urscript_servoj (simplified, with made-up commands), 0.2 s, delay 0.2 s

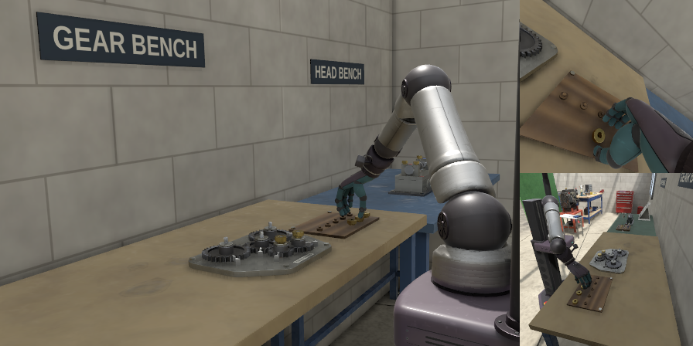R joints 51 46 -1 69 39 44 -69, 532 -442 896, 0 0 -100, 99 -10 0, 46, tips 15 16 124, 21 77 126, 4 77 125, -12 78 122, -28 79 110. Torso joints 597. Base. Camera -191 924 1241, 61 -78 -14, -79 -61 -3
servoj([0.8896, 0.8086, -0.0100, 1.2061, 0.6863, 0.7609, -1.2104])
rq_move(132)
set_thumb([0.015, 0.016, 0.124])
set_index([0.021, 0.077, 0.126])
set_middle([0.004, 0.077, 0.125])
set_ring([-0.012, 0.078, 0.122])
set_little([-0.028, 0.079, 0.110])
set_torso([0.597])
set_base([0.000, 0.000, 0.0000])

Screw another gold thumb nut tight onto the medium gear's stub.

servoj([0.8972, 0.8336, 0.0054, 1.2201, 0.6984, 0.7261, -1.2386])
rq_move(168)
set_thumb([0.015, 0.023, 0.124])
set_index([0.021, 0.069, 0.126])
set_middle([0.004, 0.070, 0.125])
set_ring([-0.012, 0.070, 0.122])
set_little([-0.028, 0.075, 0.110])
